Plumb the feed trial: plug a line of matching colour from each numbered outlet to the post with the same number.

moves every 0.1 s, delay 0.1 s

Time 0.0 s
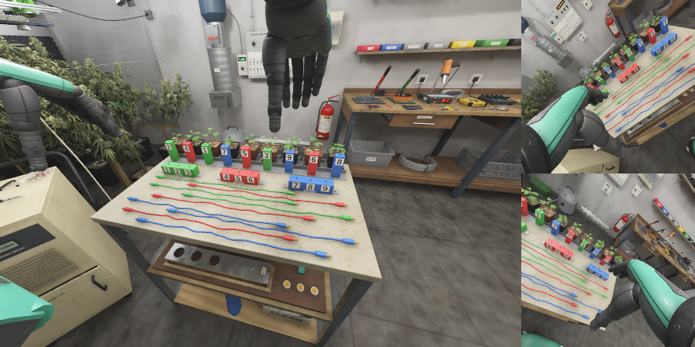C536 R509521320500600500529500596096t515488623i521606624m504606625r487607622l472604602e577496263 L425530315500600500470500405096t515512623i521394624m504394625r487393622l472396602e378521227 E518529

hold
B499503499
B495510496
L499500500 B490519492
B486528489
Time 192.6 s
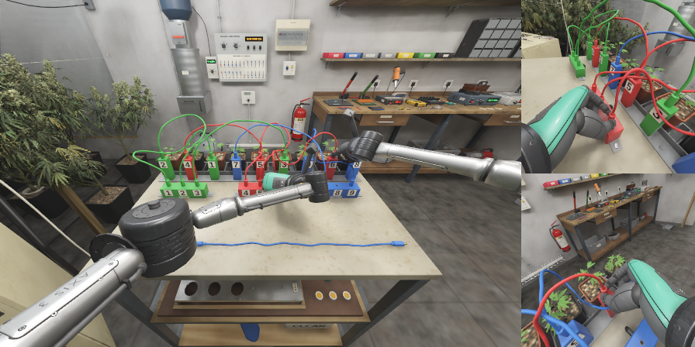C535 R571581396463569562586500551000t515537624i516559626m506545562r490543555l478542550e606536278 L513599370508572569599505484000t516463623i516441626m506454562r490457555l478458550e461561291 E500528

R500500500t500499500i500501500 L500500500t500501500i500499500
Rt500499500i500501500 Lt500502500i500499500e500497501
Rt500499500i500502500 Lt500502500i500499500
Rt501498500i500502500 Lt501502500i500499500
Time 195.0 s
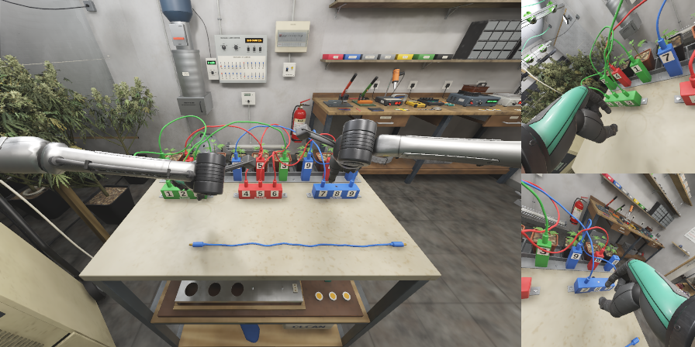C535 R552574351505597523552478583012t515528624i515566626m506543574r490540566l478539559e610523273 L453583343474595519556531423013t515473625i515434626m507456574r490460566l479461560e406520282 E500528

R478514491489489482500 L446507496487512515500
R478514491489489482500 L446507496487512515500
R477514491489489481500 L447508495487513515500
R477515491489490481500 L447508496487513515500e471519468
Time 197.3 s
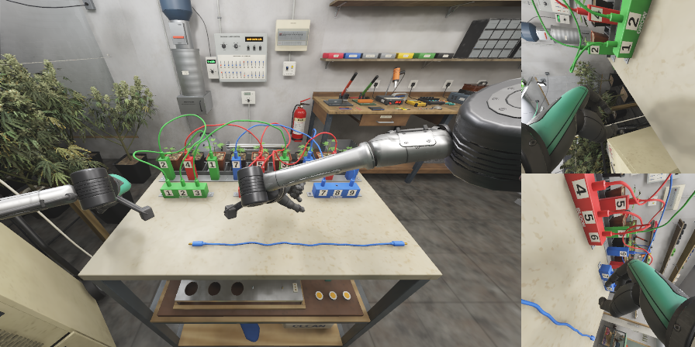C535 R528590339571571501499500600012t515528624i515566626m506543574r490540566l478539559e570520294 L391590337429571499502500400013t515473625i515434626m507456574r490460566l479461560e376534245 E500528

B498491500
B496481500
B493471500
B490463500
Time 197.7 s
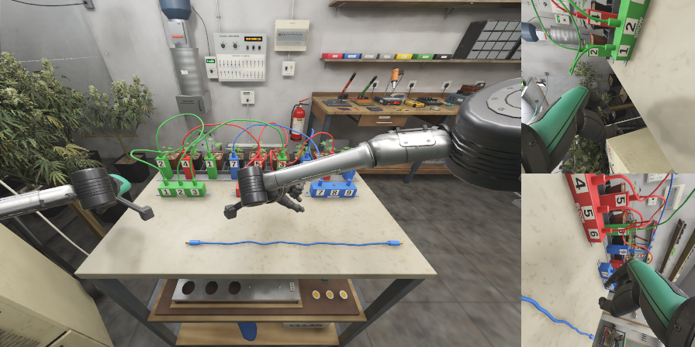C535 R528590338571570501499500600012t515528624i515566626m506543574r490540566l478539559e570520294 L391591336430571499502500400013t515473625i515434626m507456574r490460566l479461560e376534245 E500528

B489455500
B488449501
B486444501
B485442501
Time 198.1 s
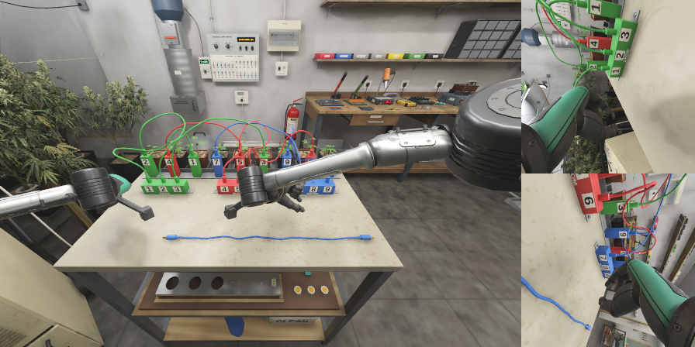C535 R528590339571571501499500600012t515528624i515566626m506543574r490540566l478539559e567520295 L391590337429571499502500400013t515473625i515434626m507456574r490460566l479461560e374534246 E500528

B485441500
B486442500
B487445500
B488450501
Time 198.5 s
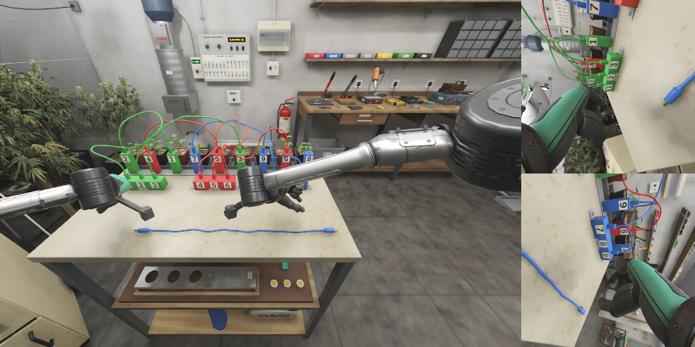C535 R528590339571571501499500600012t515528624i515566626m506543574r490540566l478539559e567520295 L391590337429571499502500400013t515473625i515434626m507456574r490460566l479461560e373534246 E500528

B489457501
B491464500
B493473500
B496482500
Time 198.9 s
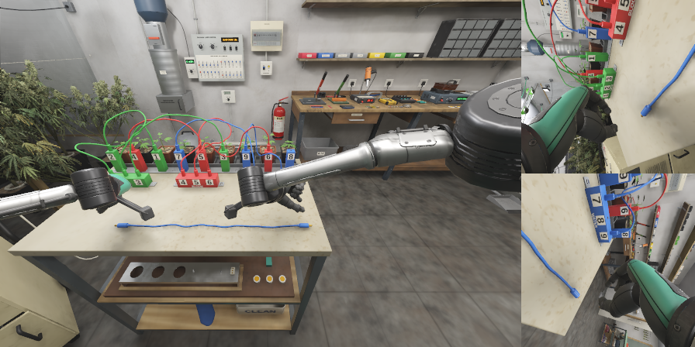C535 R528590339570571501499500600012t515528624i515566626m506543574r490540566l478539559e568520295 L391590337429570499502500400013t515473625i515434626m507456574r490460566l479461560e374534246 E500528

hold
hold
hold
hold
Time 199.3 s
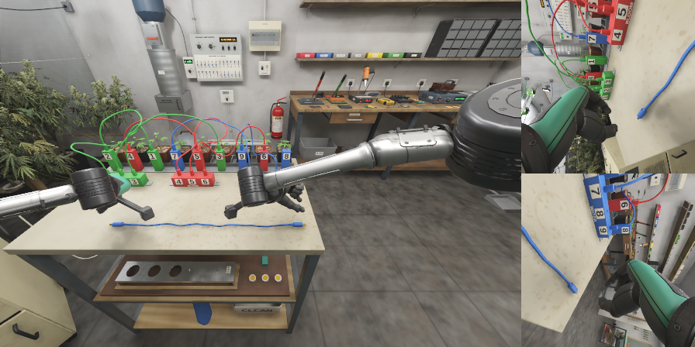C535 R528590338571571501499500600012t515528624i515566626m506543574r490540566l478539559e570520294 L391590337429571499502500400013t515473625i515434626m507456574r490460566l479461560e376534245 E500528

hold
hold
hold
hold
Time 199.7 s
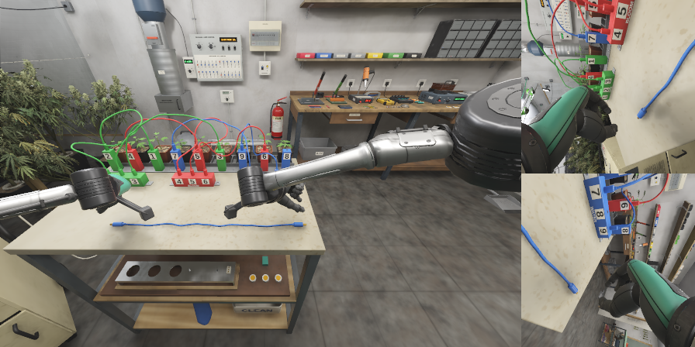C535 R528590339571571501499500600012t515528624i515566626m506543574r490540566l478539559e570520294 L391590337429571499502500400013t515473625i515434626m507456574r490460566l479461560e376534246 E500528

hold
R499515498 L499515500
R500529496 L499530500500499500500
R499536495 L498536500
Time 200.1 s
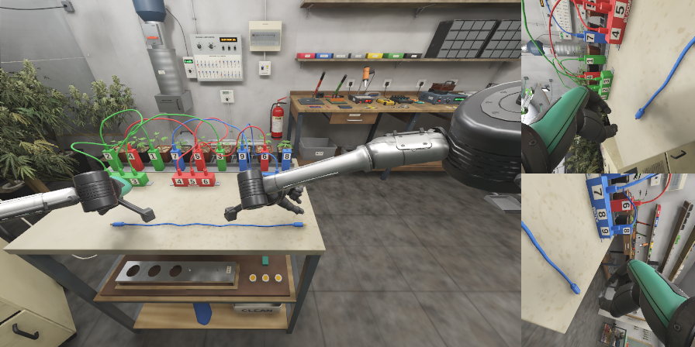C535 R528594338571571501499500600012t515528624i515566626m506543574r490540566l478539559e569521295 L391594337429571499502500400013t515473625i515434626m507456574r490460566l479461560e376535246 E500528

R499531497 L499531500500499500500
R499526497500499500500 L499526500
R500521498 L500521500
R500516499 L500516500
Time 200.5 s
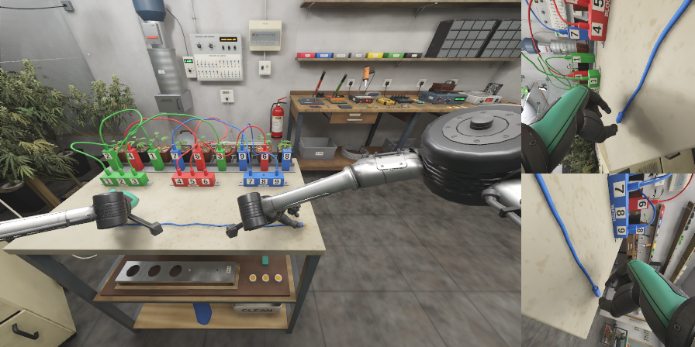C535 R528606337571570501498500600012t515528624i515566626m506543574r490540566l478539559e567527296 L390606337429571497503500400013t515473625i515434626m507456574r490460566l479461560e378537250 E500528

R500512499 L500512499
R500507499 L500507499
R500502500
Rt500500501 Lt501500500
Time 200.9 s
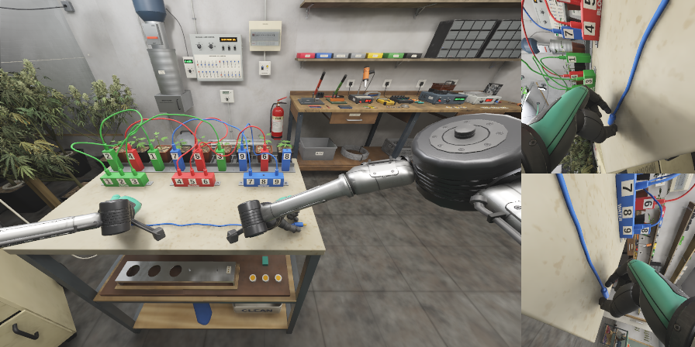C535 R527610337571571501498500600012t515528624i515566626m507543574r490540566l478539559e565530297 L390610337429570498503500400013t514472625i515434626m507456574r490460566l479461560e378538252 E500528

Lt502500500
Rt501501501i501496500 Lt502496500i501504500
R500501500500500500500t501505500i501494500 Lt501494500i501506500
Rt501506500i501493500 Li501507500
R500501500t501507499i501492499 Lt501494500i501508500
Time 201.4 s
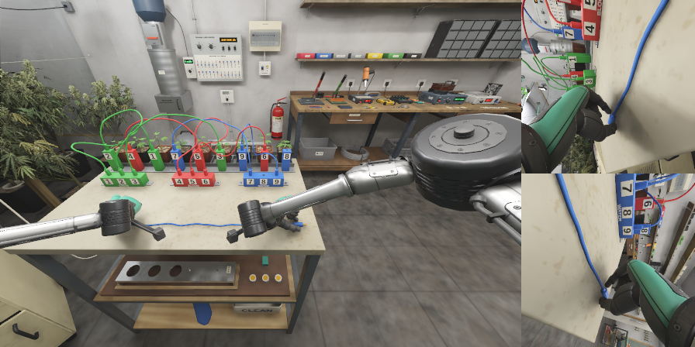C535 R527610337571570501498500600009t514530625i515565626m507543574r490540566l478539559e565530297 L390610337429570498503501400008t514469625i515435626m507456574r490460566l479461560e378538252 E500528

Rt500506500i501491499 Lt501495500i501509499
Rt500505500i501491499 Lt501495500i502510499
Rt501500500i501494499 Lt500494500i501511499
Rt501510496i502486495m500500499r500500499l500500499 Lt501490496i502515495m500500499r500500499l500500499
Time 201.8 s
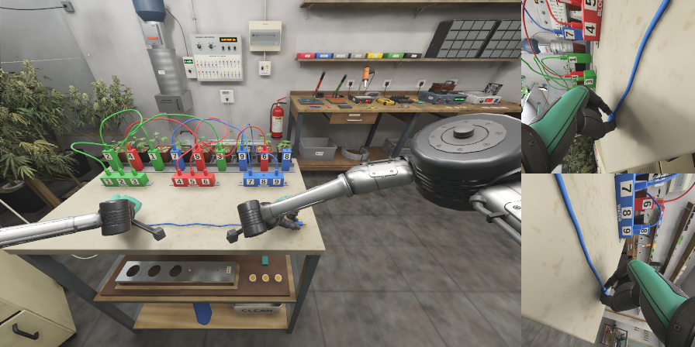C535 R527610337571570502498499600002t514535625i515561627m506543574r490540566l478539559e565530297 L390610337429570498503501400002t515465625i515439627m507456574r490460566l479461560e378538252 E500528

Rt502520491i504477490m500500497r500500497l501500497 Lt503479491i505524489m500500497r500500497l500500497
Rt504528487i506471486 Lt504471486i506532484l501500497
R500500499m500500497r500500497l501501497 L500501499t504472487i506531485m500500497r500500497
R499495499i506471486m500500497r500500497l501501497 L500496498m500500497r500500497l501499497
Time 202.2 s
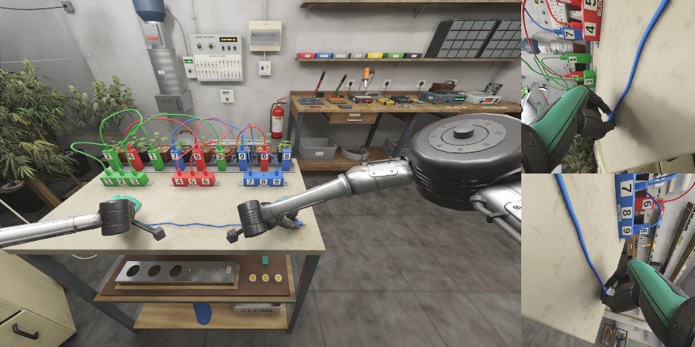C535 R527610337571570502498499600000t515537624i516559626m507543571r491540563l479539557e565530297 L390610337429570498503501400000t515463624i515441626m507456571r490460564l479461557e378538251 E500528

R499489499m500500497 L501490499m500500497
R498479500t503523491i505474489m500500497r500500497l500500498 L502480500t503476490i505528488m500500497r500500497l500500498
R498475500t502515495i503482493m500500497l500500498 L503475500t502484494i503520492m500500497r499500497l500500498
R498482500t501511497i502486495m500500497r499501497l500500498 L502481499t502488496i503517494m500500497l500500498
